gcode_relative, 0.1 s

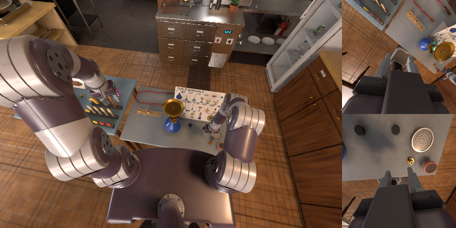R 382 -276 151, -1 1 -100, -4 -100 -1, 46. L 376 314 581, 14 4 -99, 37 -93 1, 46. Base. Camera 9 2 1115, 49 2 -87, 4 -100 0

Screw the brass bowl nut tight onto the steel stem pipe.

T1 G91 G1 X-4.5 Y-9.5 Z-18.2 A0.0 B0.0 C0.7 S46.4
T2 G91 G1 X0.0 Y0.0 Z0.0 A0.0 B0.0 C0.0 S46.2
